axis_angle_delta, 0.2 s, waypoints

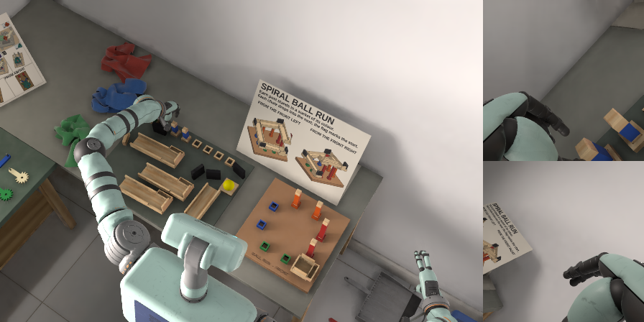R 457 -461 1043, 49 29 -82, 71 41 57, 81, tips 13 -10 103, 18 89 104, 3 90 105. L 622 490 816, 0 0 -100, -100 0 0, 19, tips 13 -17 105, 13 -62 105, 5 -36 62. Base. Camera -203 -299 2501, 42 25 -87, 53 -85 1

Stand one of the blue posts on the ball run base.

right position: 0.0 0.0 0.0; rotation: -0.73 -0.68 0.11 0.1; thumb: 0.0 0.0 0.0; index: 0.0 0.0 0.0; middle: 0.0 0.0 0.0
left position: 0.0 0.0 0.0; rotation: 0.89 -0.35 0.30 0.1; gripper: 1.9; thumb: 0.0 0.0 0.0; index: 0.0 0.0 0.0; middle: 0.0 0.0 0.0
base: 0.0 0.0 0.0
